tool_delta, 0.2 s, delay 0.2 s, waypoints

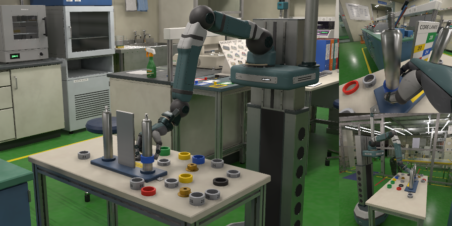R -88 517 1599, -4 77 -64, -100 0 7, 29, tips 15 16 124, 15 76 125, 6 45 63. Base. Camera 593, 0 22 98, 100 1 0

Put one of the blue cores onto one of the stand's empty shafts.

R480500523499500500485t501511499i501490499m500499500 B500500500
